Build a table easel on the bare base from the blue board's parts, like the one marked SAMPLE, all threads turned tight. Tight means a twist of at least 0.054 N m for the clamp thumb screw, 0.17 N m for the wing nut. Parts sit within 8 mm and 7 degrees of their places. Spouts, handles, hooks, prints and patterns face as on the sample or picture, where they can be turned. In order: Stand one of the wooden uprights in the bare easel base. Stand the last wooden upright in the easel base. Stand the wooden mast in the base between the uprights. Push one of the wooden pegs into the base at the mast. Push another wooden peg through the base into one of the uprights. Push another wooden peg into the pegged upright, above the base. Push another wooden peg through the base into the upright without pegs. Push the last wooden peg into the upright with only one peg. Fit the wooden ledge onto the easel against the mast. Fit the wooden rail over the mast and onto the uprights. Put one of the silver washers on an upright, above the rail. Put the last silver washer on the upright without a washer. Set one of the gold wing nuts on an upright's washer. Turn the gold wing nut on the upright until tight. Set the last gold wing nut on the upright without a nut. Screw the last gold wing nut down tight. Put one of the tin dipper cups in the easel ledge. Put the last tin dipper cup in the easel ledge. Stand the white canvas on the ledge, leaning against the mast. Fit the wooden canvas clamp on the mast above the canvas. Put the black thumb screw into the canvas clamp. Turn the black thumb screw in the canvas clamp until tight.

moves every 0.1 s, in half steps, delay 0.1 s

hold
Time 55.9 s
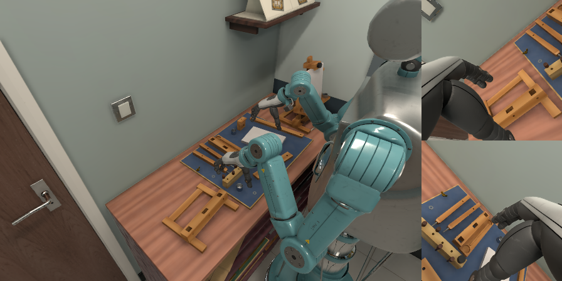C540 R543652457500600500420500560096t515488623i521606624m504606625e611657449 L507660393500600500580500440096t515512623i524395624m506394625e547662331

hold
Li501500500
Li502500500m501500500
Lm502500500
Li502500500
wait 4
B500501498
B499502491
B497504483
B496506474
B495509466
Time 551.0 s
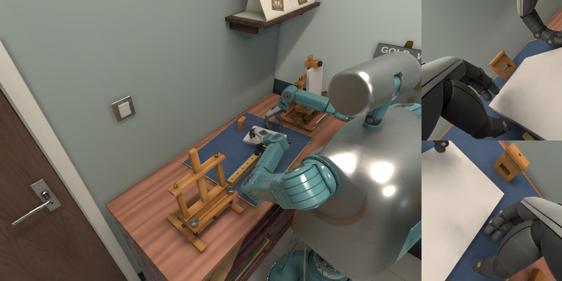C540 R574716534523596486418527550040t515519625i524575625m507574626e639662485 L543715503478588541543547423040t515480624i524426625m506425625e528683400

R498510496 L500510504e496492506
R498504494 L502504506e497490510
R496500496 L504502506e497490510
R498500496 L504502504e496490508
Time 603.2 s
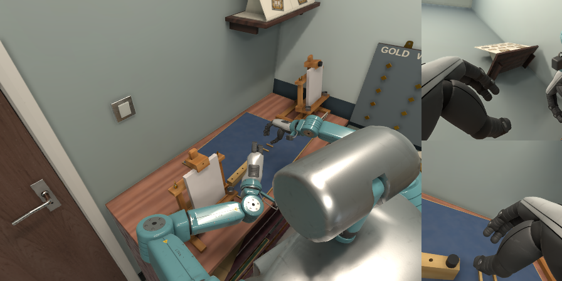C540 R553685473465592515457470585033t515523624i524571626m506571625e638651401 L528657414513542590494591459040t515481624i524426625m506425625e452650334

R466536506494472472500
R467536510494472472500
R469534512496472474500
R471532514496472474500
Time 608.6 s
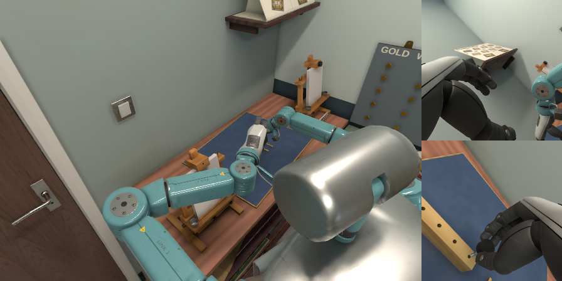C540 R540695472505600509416499554018t515529624i524561626m506562625e615649411 L527628406520564574478577440065t515493624i524413625m506413625e443614328

R494482432525478488500 L435460454470518508500e466408394
R494486438523480489500 L435468458470516508500e484410395
R495482444523482489500 L442472463472516508500e506406401
R497486448519484489500 L446480475474514508500e512432427
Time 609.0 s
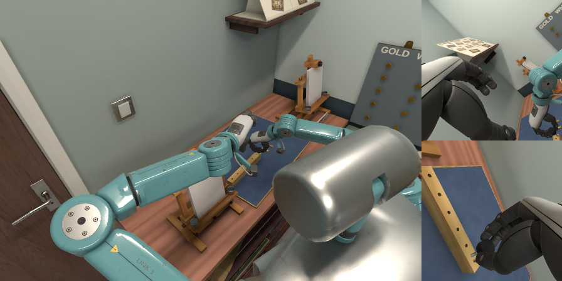C540 R539690459511595529409498541017t515529624i524561626m506562625e623648409 L515619396523579556465561429065t515494624i524413625m506413625e437594307

R497488454517484489500 L451486487478510505500e502476462
R495488456517484489500 L454498497478512505500e484522495
R493484450521480489500 L446516507474516508500
R489480445523476487500 L441530518471520510500
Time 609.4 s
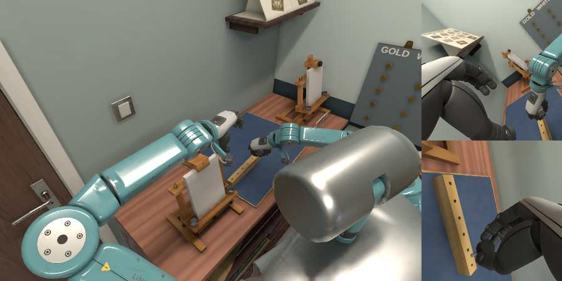C540 R539687449514589544404501529017t515529624i524561626m506562625e626647409 L504616392524588540456547423065t515494624i524413625m506413625e436588298

R487478445521474487500 L439536526469520512500
R485476449519472487500 L440538530469520512500
R481474455517470487500 L440540530469520510500
R478472459517468489500 L440540530471518510500
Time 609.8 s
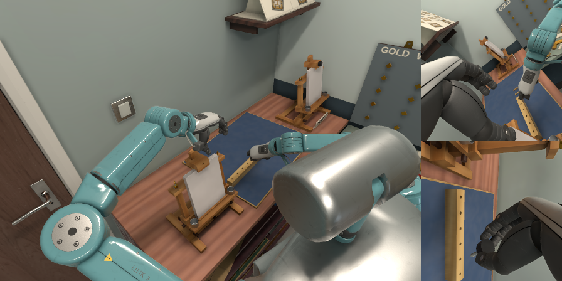C540 R536682438512579560401507511017t515529624i524561626m506562625e626646409 L491623396521596516442526423065t515494624i524413625m506413625e435598308

R478472459515468489500 L442538530473518512500
R478472461515468487500 L448534527475516512500e540506560
R478472461515468487500 L461524520480512507500
R478470461515468489500 L475514514488506505500
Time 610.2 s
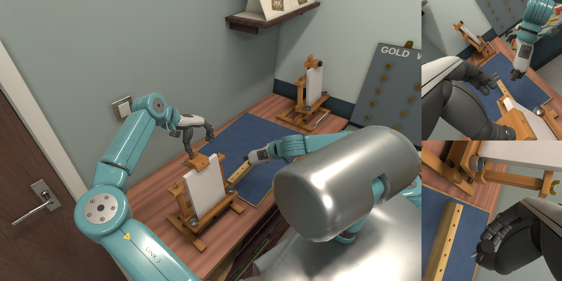C540 R531676430503570572402516489017t515529624i524561626m506562625e623644410 L479631401515599493431506428065t515494624i524413625m506413625e441602321

R478472459513468489500t503514496 L488508505
R478472459513466487500 L496502500498500502500
R478472461515466487500
R478470463515468489500
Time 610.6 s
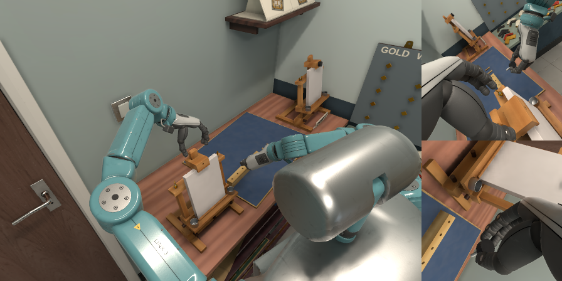C540 R525670422491562578409526468017t516529624i524561626m506562625e619641412 L475633402513598487429500430065t515494624i524413625m506413625e444603325

R480470463515468489500
R480472461515468487500
R478472461515468487500
R478472463515468489500
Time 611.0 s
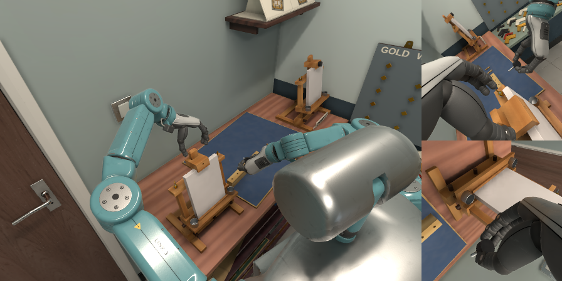C540 R520663414477554581421539452017t516529624i524561626m506562625e614637414 L475633402513598487429500430065t515494624i524413625m506413625e444603325

R478472463515468489500e474468508
R478470463515466489500
R478470465515468487500
R478470465515468487500
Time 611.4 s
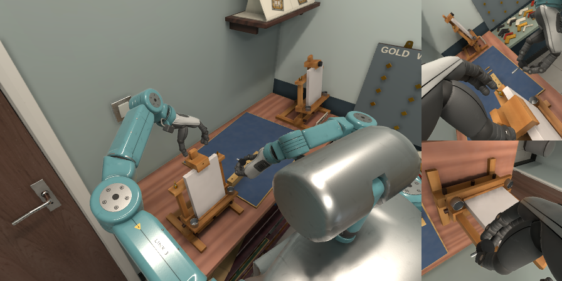C540 R515657406462547579439551440017t516529624i524561626m506562625e608631416 L475633402513598487429500430065t515494624i524413625m506413625e444603325

R478472463515468489500
R478472465515468489500
R476474465519470489500
R474478467521474489500
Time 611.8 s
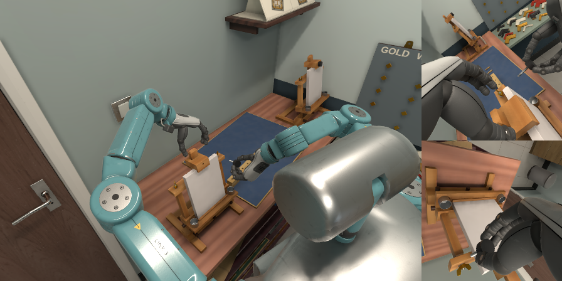C540 R510650398447543574459563434017t516529624i524561626m506562625e601625416 L475633402513598487429500430065t515494624i524413625m506413625e444603325

R470482468523478491500
R466486470527480490500
R464490472532482492500
R462494472534486492500
